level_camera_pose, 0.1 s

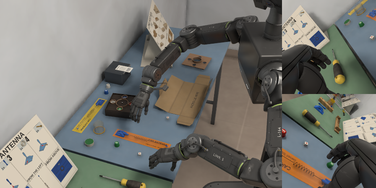R -23 1035 1223, -8 99 -12, -51 -14 -85, 62, tips 13 2 105, 18 76 106, 3 77 105, -11 77 102, -23 78 90. L 57 1013 908, -16 99 5, 95 17 -27, 62, tips 12 -2 104, 18 -77 105, 3 -77 105, -11 -77 102, -23 -78 90. Base. Camera 1920, -1 60 80, 100 3 0
R494759556492599488449486415062t500500500i500500500m500500500r500500500l500500500 L514753477484599505595517473062t500500500i500500500m500500500r500500500l500500500 B500500500

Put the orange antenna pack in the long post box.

R490759547495599487463486408062t500501500m500499500 L514753477483599505595517473063
